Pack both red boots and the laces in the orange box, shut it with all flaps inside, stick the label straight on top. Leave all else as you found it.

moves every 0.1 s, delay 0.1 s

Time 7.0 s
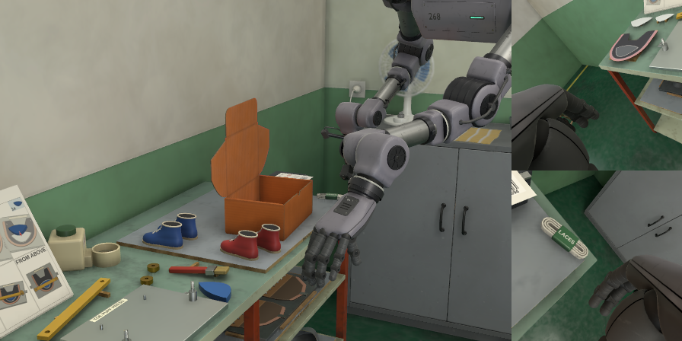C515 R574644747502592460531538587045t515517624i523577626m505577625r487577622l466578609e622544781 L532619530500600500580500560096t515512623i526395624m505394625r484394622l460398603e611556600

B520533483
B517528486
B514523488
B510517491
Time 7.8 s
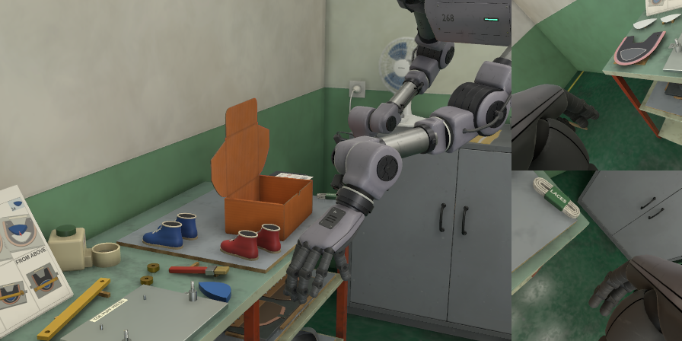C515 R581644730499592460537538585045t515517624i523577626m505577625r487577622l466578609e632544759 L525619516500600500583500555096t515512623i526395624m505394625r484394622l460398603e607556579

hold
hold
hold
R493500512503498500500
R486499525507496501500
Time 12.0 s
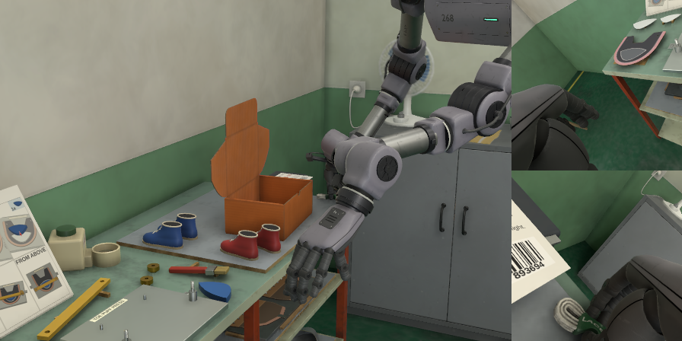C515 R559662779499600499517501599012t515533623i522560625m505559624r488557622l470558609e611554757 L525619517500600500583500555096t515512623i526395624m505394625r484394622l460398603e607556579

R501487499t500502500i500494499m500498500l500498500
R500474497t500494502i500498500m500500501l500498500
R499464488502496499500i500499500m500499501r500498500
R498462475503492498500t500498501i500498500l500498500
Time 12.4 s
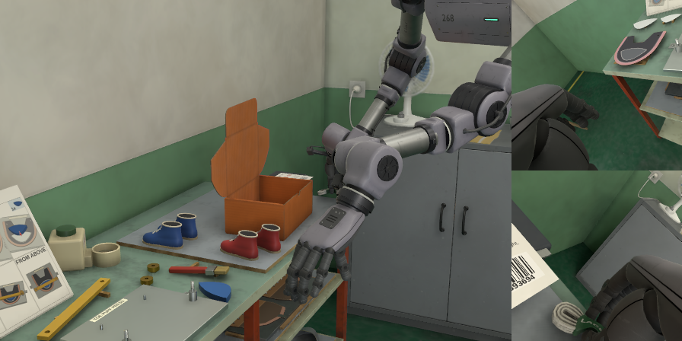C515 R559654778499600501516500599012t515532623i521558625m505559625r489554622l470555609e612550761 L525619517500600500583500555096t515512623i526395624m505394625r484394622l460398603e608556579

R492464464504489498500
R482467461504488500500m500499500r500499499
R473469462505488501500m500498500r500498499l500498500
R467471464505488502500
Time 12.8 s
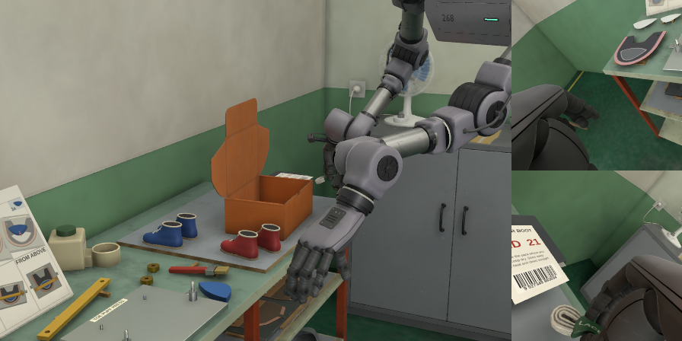C515 R556641766500600506503494600013t515530624i521557625m505558625r489553622l471554609e614545765 L525619516500600500583500555096t515512623i526395624m505394625r484394622l460398603e608556579

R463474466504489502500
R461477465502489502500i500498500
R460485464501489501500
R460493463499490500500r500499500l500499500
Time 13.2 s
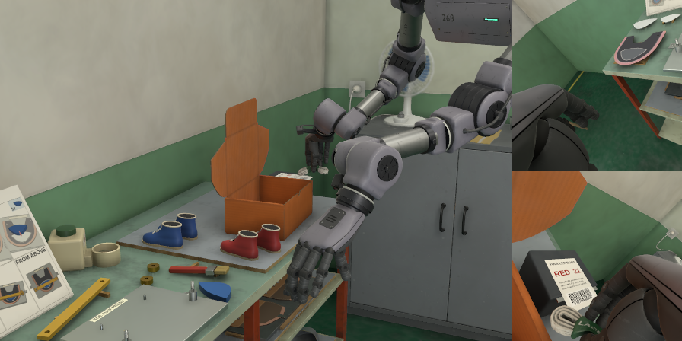C515 R538629749496599511484489598012t515530624i521557626m505557626r489551621l471552609e611553759 L525619516500600500583500555096t515512623i526395624m505394625r484394622l460398603e608556579

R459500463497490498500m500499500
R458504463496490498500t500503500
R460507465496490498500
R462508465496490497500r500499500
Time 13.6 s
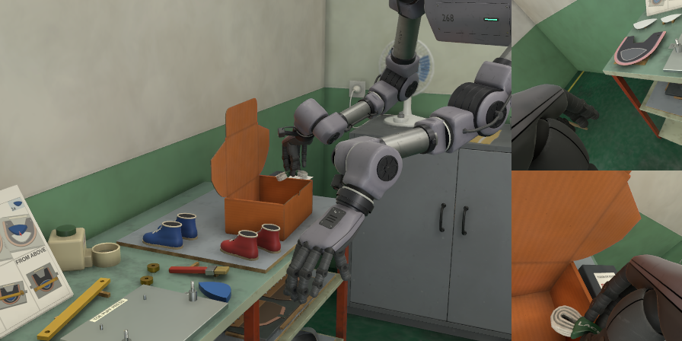C515 R523628736497600507472492596012t515530625i521556626m505557626r489551621l471551609e603565745 L525619516500600500583500555096t515512623i526395624m505394625r484394622l460398603e608556579

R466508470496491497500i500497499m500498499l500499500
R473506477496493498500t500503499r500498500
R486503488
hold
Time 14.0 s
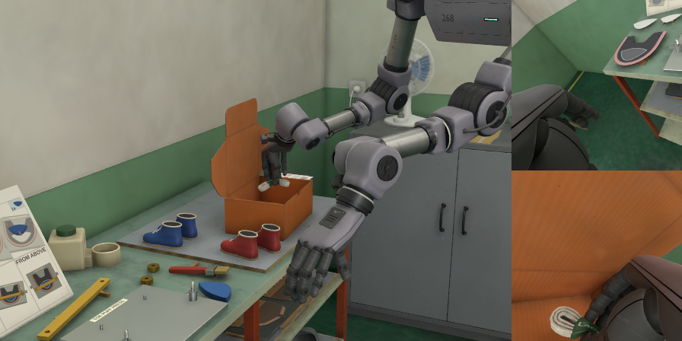C515 R508632722501600501459499591010t515531625i521556626m505556625r489549621l471551609e593572732 L525619516500600500583500555096t515512623i526395624m505394625r484394622l460398603e608556579

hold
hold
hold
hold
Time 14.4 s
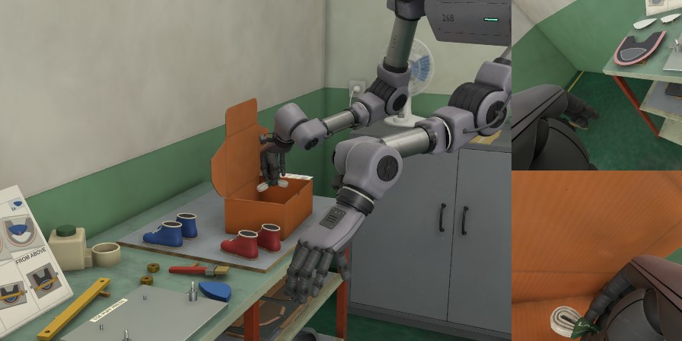C515 R508632721501600501459500591010t515531624i521556626m505556625r489549621l471551609e593572731 L525619516500600500583500555096t515512623i526395624m505394625r484394622l460398603e608556579

R500516501499500501500
R500533502499499501500
R500540501m500499500
R500538501500500501500
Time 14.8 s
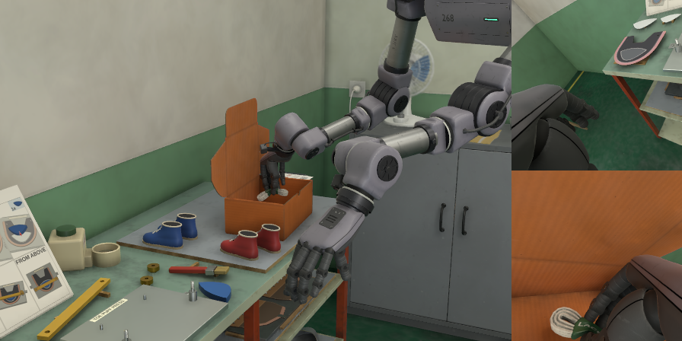C515 R508641722500600500458500591010t515531624i521556626m505556625r489549621l471550609e593573729 L525619516500600500583500555096t515512623i526395624m505394625r484394622l460398603e607556579

R500537500
R501535500
R500528499
R500521500
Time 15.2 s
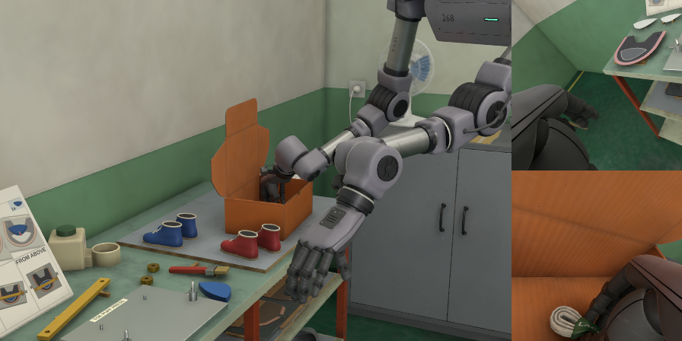C515 R508656722500600500458500591010t515531624i521556626m505556626r489549621l471550609e591576721 L525619516500600500583500555096t515512623i526395624m505394625r484394622l460398603e608556579

R500512500
hold
hold
hold
hold
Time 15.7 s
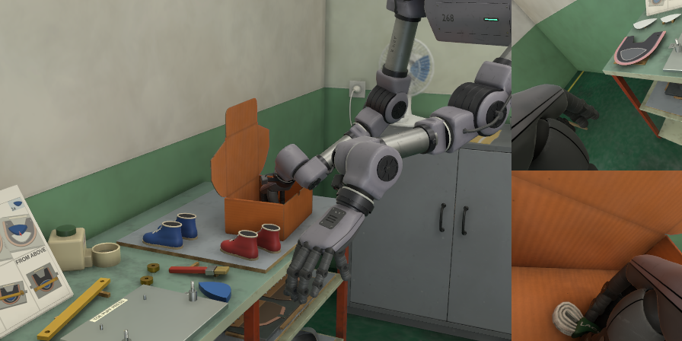C515 R508661722499600500458500591010t514531624i521555626m505556626r489549621l471550609e590576718 L525619516500600500583500555096t515512623i526395624m505394625r484394622l460398603e608556579

Rt501500500i500503500m500503500r499506501l499505501
Rt500494500i501511500m500511500r499514501l497515501
Rt500491500i501514500m500511499r498524501l496518500
Rt500491500i501514500m500512500r498518500l496517499
Rm500508500r499510499
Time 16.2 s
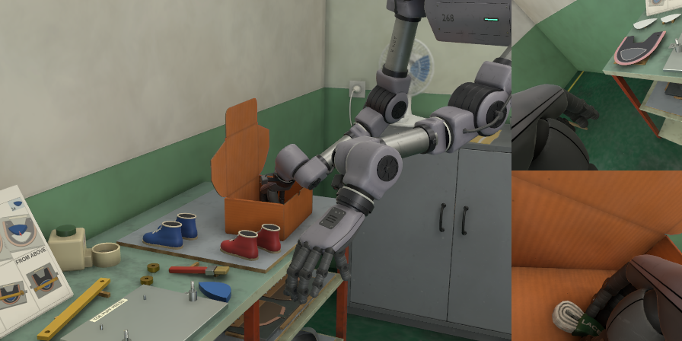C515 R508660722499600500459500591024t515526625i522565626m505565625r488562623l469563610e590576718 L525619516500600500583500555096t515512623i526395624m505394625r484394622l460398603e608556579

Rt500498500r500503499
Ri500501500l500502500
Rm500501500r500501500
hold
R500497500
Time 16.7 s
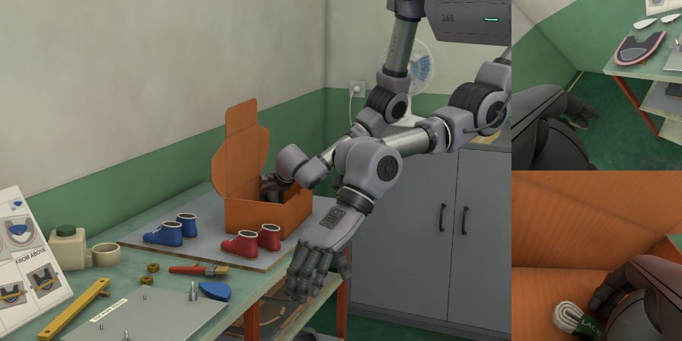C515 R508660722499600500459500591037t515521625i523573626m505573625r487573622l466574610e590576718 L525619516500600500583500555096t515512623i526395624m505394625r484394622l460398603e608556579

R499485500
R499471501
R500457501
R500451500
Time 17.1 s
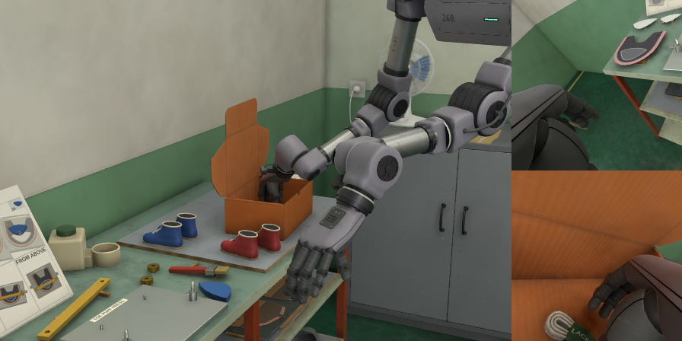C515 R507652722499600500459500591038t515521625i523573626m505573625r487573622l466574610e591576722 L525619516500600500583500555096t515512623i526395624m505394625r484394622l460398603e608556579

R498448497499496499500
R496449492499492497500
R495463486499487496500
R492476481498483496500
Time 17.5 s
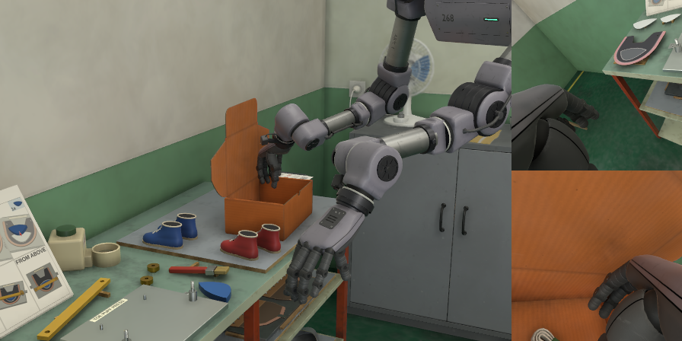C515 R507633721501600499454501589038t515521625i523573626m505573625r487573622l466574610e593572732 L525619517500600500583500555096t515512623i526395624m505394625r484394622l460398603e607556579

R492488479498481496500
R491495478498481496500
R491499477497481496500
R491500477497481497500
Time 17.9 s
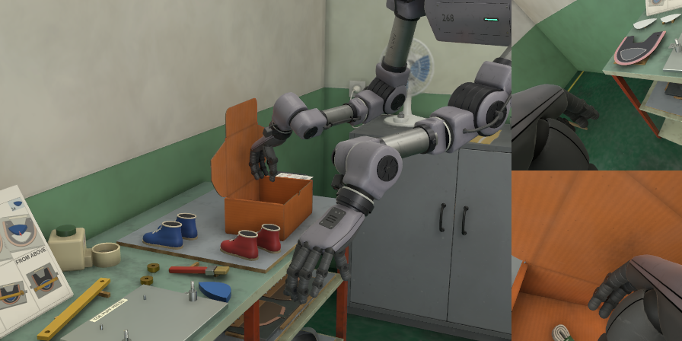C515 R504626711508600498430507571038t515521625i523573626m505573625r487573622l466574610e591572731 L525619516500600500583500555096t515512623i526395624m505394625r484394622l460398603e607556579

R491501478498481497500
R492502477498481497500
R492502477498481498500
R492503478498481499500
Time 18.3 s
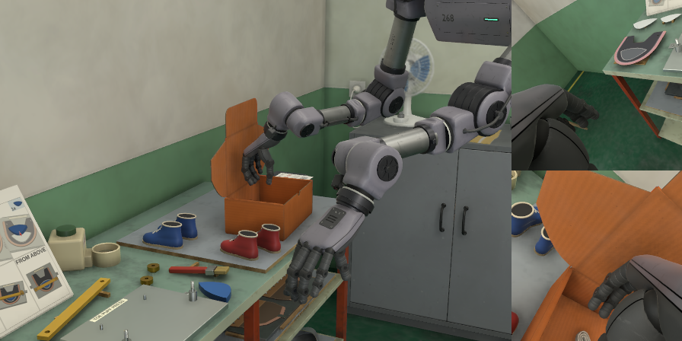C515 R500626701513599498413513548038t515521625i523573626m505573625r487573622l466574610e589574727 L525619516500600500583500555096t515512623i526395624m505394625r484394622l460398603e608556579

R492503477498481499500
R492503476498480499500
R492503475497480499500
R493503476497481499500
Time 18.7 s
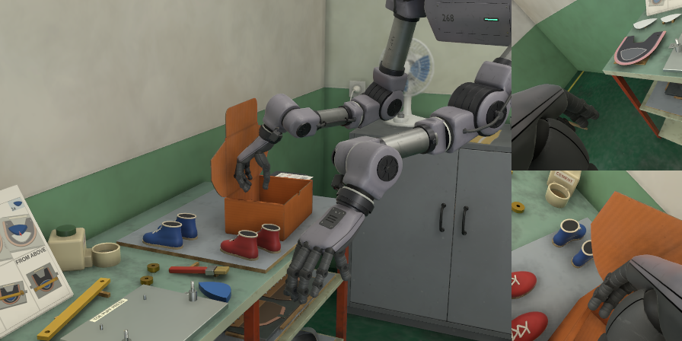C515 R497628693515599499404515525038t515521625i523573626m505573625r487573622l466574610e588575723 L525619516500600500583500555096t515512623i526395624m505394625r484394622l460398603e608556579

R493503476498481500500
R493504476498481501500
R493504476498481501500
R493504475498480501500
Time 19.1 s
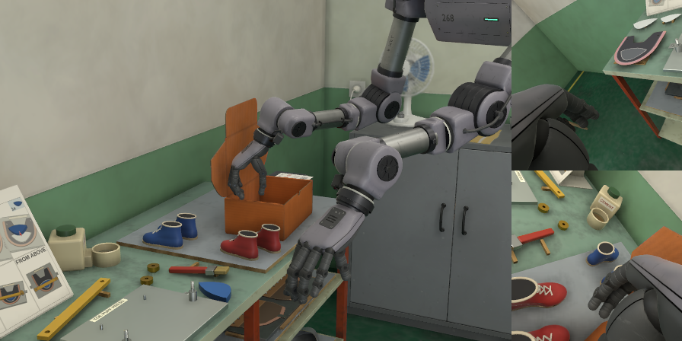C515 R494629681515599501401515493038t515521625i523573626m505573625r487573622l466574610e585576718 L525619516500600500583500555096t515512623i526395624m505394625r484394622l460398603e608556579

R493503475498481501500
R494504475498481501500
R493504475498481502500
R494506475498481503500
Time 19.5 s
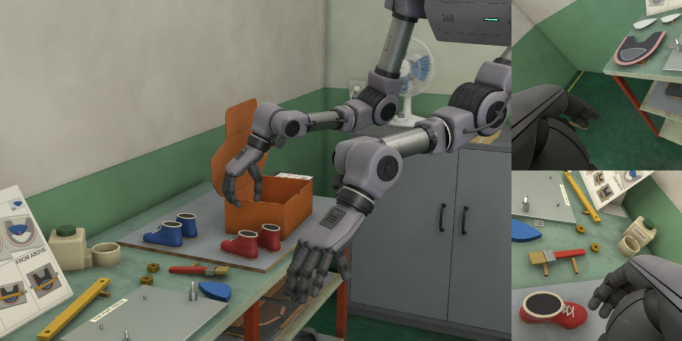C515 R491631671514599503407514465038t515521625i523573626m505573625r487573622l466574610e581576712 L525619516500600500583500555096t515512623i526395624m505394625r484394622l460398603e608556579

R494508475498481503500
R495512477499482503500
R498521486499488502500
R501528494499494501500
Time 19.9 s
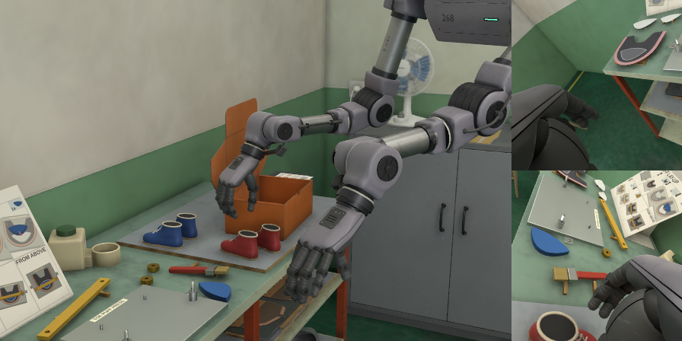C515 R488635660508600504420509441038t515521625i523573626m505573625r487573622l466574610e578576705 L525619516500600500583500555096t515512623i526395624m505394625r484394622l460398603e608556579

R502520500
hold
R500500501
hold
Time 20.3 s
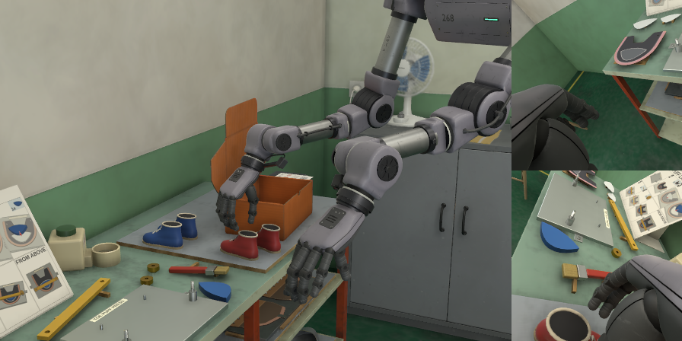C515 R489642660508600503421508439038t515521625i523573626m505573625r487573622l466574610e577576703 L525619516500600500583500555096t515512623i526395624m505394625r484394622l460398603e608556579

hold
hold
R500504499500499500500t500497500i500502500m500503500r500503500l499503500
R500509497500498500500t500494500i501506500m500506500r499506500l499506500
R501514496500497500500t500491500i501509500m500509500r499509500l498507500
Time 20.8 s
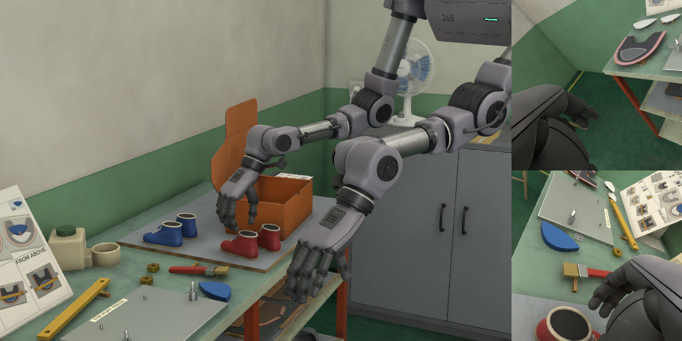C515 R489643660508600503422508439038t515520625i523574626m505574625r487574622l466574610e577576703 L525619516500600500583500555096t515512623i526395624m505394625r484394622l460398603e608556579

R501518497t500491500i501509500m500509500r499509500l499506500
R501522499500498500500l499505500
R501523499l499504500
R501520500
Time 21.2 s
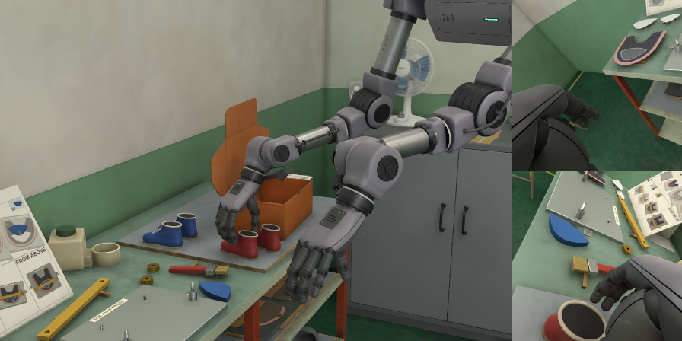C515 R489651659508600504424508436059t515510625i524584626m505584625r486584622l464584610e575576700 L525619516500600500583500555096t515512623i526395624m505394625r484394622l460398603e608556579

R501517501
R501509501
hold
hold
